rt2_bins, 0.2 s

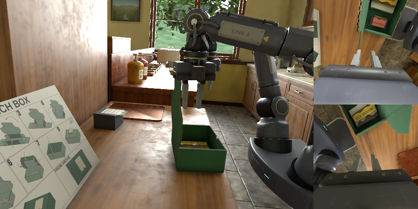R 405 -154 239, -1 0 -100, 93 -37 -1, 30. L 520 198 249, -2 0 -100, -99 -14 2, 30. Base. Camera 641 852 419, -3 -97 -26, -100 2 5

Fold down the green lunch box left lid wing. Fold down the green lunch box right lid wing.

0 158 133 131 128 129 150 185 142 127 130 128 129 107 186 128 128 128
